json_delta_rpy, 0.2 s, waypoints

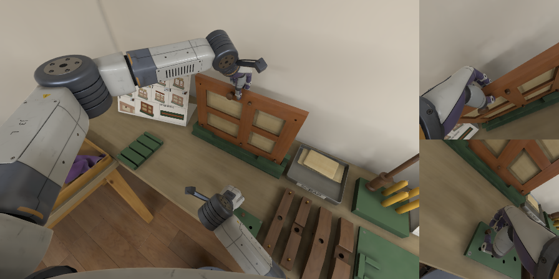R 378 -38 22, -1 -1 -100, 87 -49 -1, 11, tips 17 29 106, 18 66 108, 7 44 74, -10 40 66, -22 39 60. L 667 -71 311, 1 -10 -100, -87 48 -6, 19, tips 12 -33 125, 23 -66 128, 4 -66 129, -10 -40 66, -22 -39 59. Base. Head 4 50. Camera 126 6 697, 64 5 -77, 7 -100 0

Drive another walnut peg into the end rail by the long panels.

{"right": {"position": {"x": 0.1, "y": -0.1, "z": -1.8}, "thumb": {"thumb_x": -0.3, "thumb_y": -0.7, "thumb_z": 0.3}, "index": {"index_x": -0.4, "index_y": 0.5, "index_z": 0.1}, "middle": {"middle_x": 0.0, "middle_y": 0.1, "middle_z": 0.2}, "ring": {"ring_x": -0.1, "ring_y": 0.0, "ring_z": 0.1}, "little": {"little_x": 0.6, "little_y": 0.7, "little_z": 0.1}}, "left": {"position": {"x": 0.1, "y": -0.3, "z": -1.3}, "rotation": {"roll": 0.0, "pitch": 0.1, "yaw": 0.1}, "grip": 0.04, "thumb": {"thumb_x": 4.9, "thumb_y": -19.3, "thumb_z": -6.0}, "index": {"index_x": -1.1, "index_y": 10.3, "index_z": -2.4}, "middle": {"middle_x": 0.5, "middle_y": 11.5, "middle_z": -3.9}, "ring": {"ring_x": 0.0, "ring_y": 0.5, "ring_z": -0.7}, "little": {"little_x": 0.1, "little_y": -0.1, "little_z": 0.0}}, "base": {"forward": -0.1, "left": -0.1, "turn_left": 0.0}}
